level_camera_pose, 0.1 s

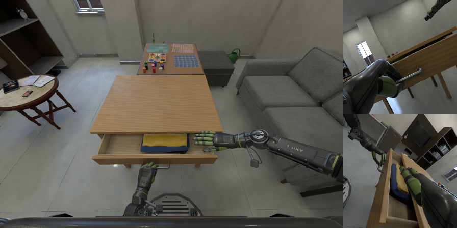R 202 613 275, -30 95 8, -93 -31 22, 29, tips 55 104 75, 27 143 97, 4 153 102, -18 145 98, -40 123 85. L -85 726 219, 28 72 64, 0 67 -75, 0, tips 15 -41 123, 20 -53 125, 5 -48 123, -13 -49 122, -27 -55 109. Base. Head 0 50. Camera 1403, 0 77 64, 100 0 0
R551653319470595508407469522029t500500500i500500500m500500500r500500500l500500500 L479682305528572564500567425000t500500500i500500500m500500500r500500500l500500500 B500500500 E500500

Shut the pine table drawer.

R551653319470595508407469522030m500499500r500499500 L479680307528571564500567426000t505468483i499519491m500503498r500501500l500501500
